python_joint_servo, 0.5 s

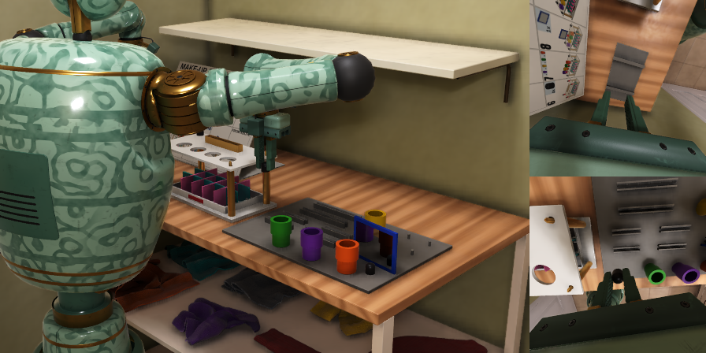R joints 115 62 -109 132 123 -99 107, 366 -252 158, 0 -1 -100, -14 -99 1, 19. L joints 101 38 -82 69 133 -126 -33, 589 287 228, -1 0 -100, -95 32 1, 27. Torso joints 316. Base. Camera -1055 -1008 685, 83 45 -33, 47 -88 -1
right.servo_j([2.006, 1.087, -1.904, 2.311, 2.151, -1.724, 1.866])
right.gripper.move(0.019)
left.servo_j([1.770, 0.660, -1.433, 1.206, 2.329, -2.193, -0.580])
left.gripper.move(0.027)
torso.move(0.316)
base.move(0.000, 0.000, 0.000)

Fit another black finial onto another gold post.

right.servo_j([2.059, 0.777, -1.851, 2.261, 2.241, -1.667, 2.079])
right.gripper.move(0.000)
left.servo_j([1.770, 0.660, -1.433, 1.207, 2.330, -2.193, -0.578])
